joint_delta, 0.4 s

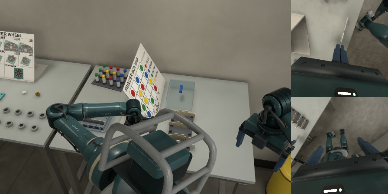R joints 135 33 -83 94 -46 115 -106, 328 -128 447, 0 0 -100, 0 -100 0, 110. L joints 87 97 -91 133 -93 87 -20, 289 377 99, 1 0 -100, -83 -55 -1, 1. Torso joints 408. Base. Camera -228 -261 1122, 50 54 -68, 72 -69 -2

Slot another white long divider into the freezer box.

R502499500498501502500500 L532636474485504509349499 T499 B500500500
